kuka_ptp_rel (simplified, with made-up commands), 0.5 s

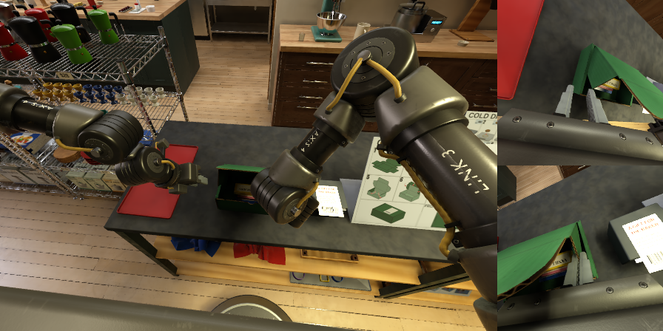R joints 104 -14 -133 125 -79 -42 63, 484 -74 130, 68 -1 -73, -11 -99 -8, 2. L joints 102 44 -120 137 -46 -35 -3, 461 192 160, 44 -31 -84, 3 -93 35, 26. Torso joints 764. Base. Camera 126 7 656, 64 6 -76, 10 -100 0

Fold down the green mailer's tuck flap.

R: PTP_REL {A1 0.18, A2 -0.09, A3 0.10, A4 0.21, A5 -0.11, A6 0.13, A7 0.27}
R: GRIP(0.5)
L: PTP_REL {A1 -6.10, A2 11.97, A3 4.22, A4 -16.04, A5 17.37, A6 43.83, A7 -5.84}
L: GRIP(35.7)
SET_torso({t1 -1.0})
